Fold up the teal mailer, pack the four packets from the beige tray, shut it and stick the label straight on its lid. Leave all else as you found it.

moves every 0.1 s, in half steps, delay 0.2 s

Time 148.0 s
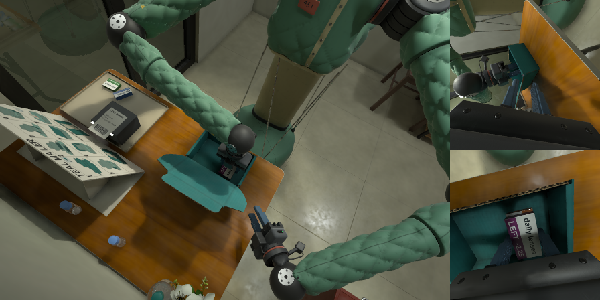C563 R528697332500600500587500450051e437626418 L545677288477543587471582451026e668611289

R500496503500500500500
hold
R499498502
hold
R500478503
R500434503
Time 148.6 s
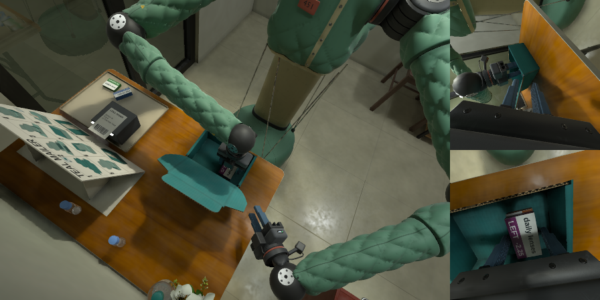C563 R528697332500600500587500450065e437626417 L545677288477543587471582451026e668611289

R492402507
R480394515e481452508
R462416531e471454530
R435450548e460468563
R416482563500498500500e455482587
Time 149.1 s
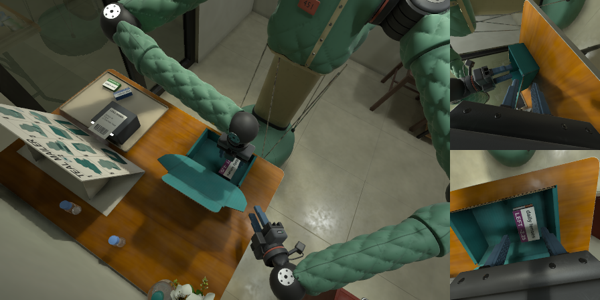C563 R526680334500600500587500450065e433618418 L545677288477543587471582451026e668611289

R410496567e458488597
R412498565e462488598
R412500565e466484599
R410500566502498501514
R410498566
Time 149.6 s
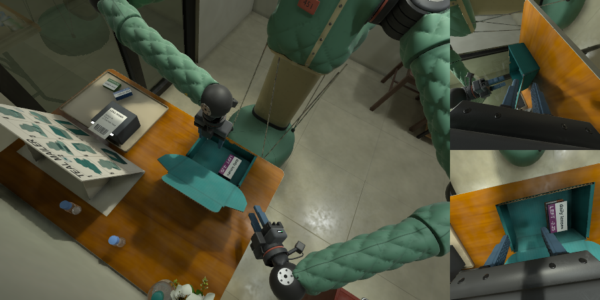C563 R506674348500600500587500451065e421611442 L544677288477543587471582451026e668611289

R413500566500498500500
R412500565
R410498566e491478598
R412498565e494474593
R412498565500498500500
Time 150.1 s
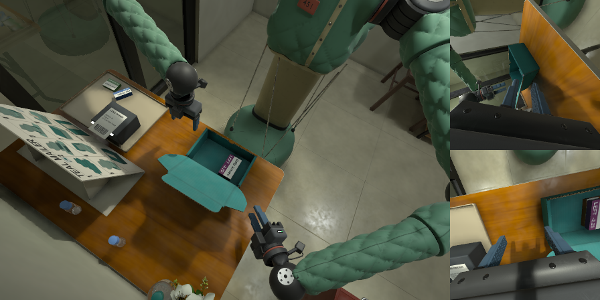C563 R482674366500600500588500453079e415606472 L544677289477543587471582451026e668611289

R416500563
R414498562
R412498565502498501500
R413498563
R412498565
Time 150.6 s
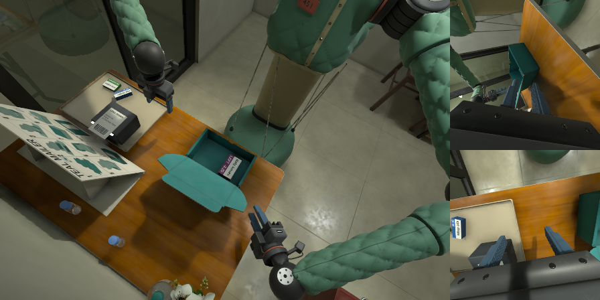C563 R457675383500600500589499454079e415600500 L544677289477543587471582451026e668611289

R414498565
R412498565
R413498563500498500500
R414498565
R414498565
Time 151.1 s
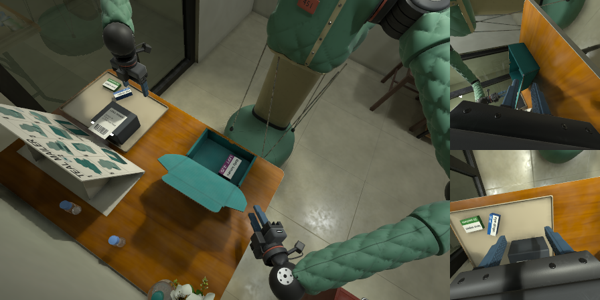C563 R433675400500600500589500454079e419594523 L544677289477543587471582451026e668612289

R413498563500498503500
R413498563
R416496563
R432496553
R465496528
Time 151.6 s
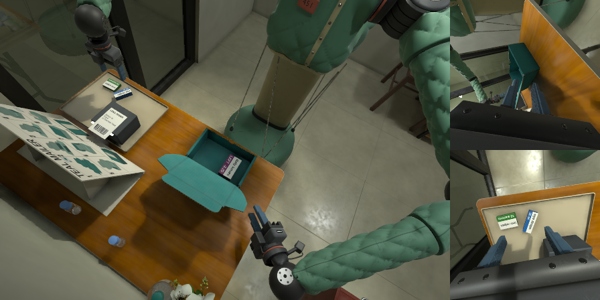C563 R409675417500600500590500456079e425589539 L544677289477543587471582451026e668612289

hold
hold
hold
hold
hold
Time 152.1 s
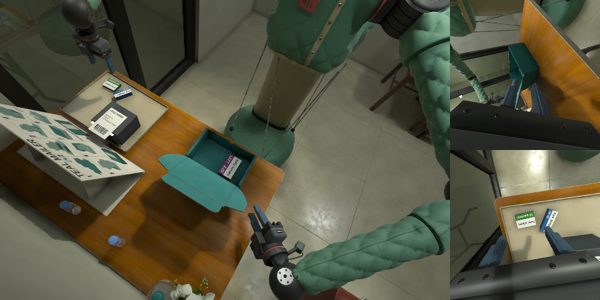C563 R400675423500600500590500456079e427587543 L544677289477543587471582451026e668612289

R504496501
R506496499
hold
hold
hold
R502534501500500500503
